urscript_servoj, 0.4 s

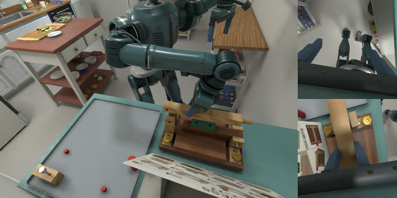R joints 108 28 -110 72 -70 105 6, 503 -218 187, -28 -20 -94, -57 82 0, 32. L joints 124 49 -91 124 -57 98 -102, 313 163 287, 0 0 -100, 0 -100 0, 110. Torso joints 416. Base. Camera 729 -515 613, -61 36 -70, 58 81 -10
servoj([1.8859, 0.4835, -1.9142, 1.2536, -1.2141, 1.8344, 0.0992]) # right
rq_move(181) # right
servoj([2.1658, 0.8479, -1.5822, 2.1645, -0.9987, 1.7041, -1.7869]) # left
rq_move(0) # left
set_torso([0.416])
set_base([0.000, 0.000, 0.0000])

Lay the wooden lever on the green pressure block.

servoj([1.8596, 0.4317, -1.9230, 1.1879, -1.2182, 1.8101, 0.0826]) # right
rq_move(252) # right
servoj([2.1656, 0.8489, -1.5819, 2.1644, -0.9978, 1.7041, -1.7876]) # left
set_base([0.000, 0.000, -0.0001])
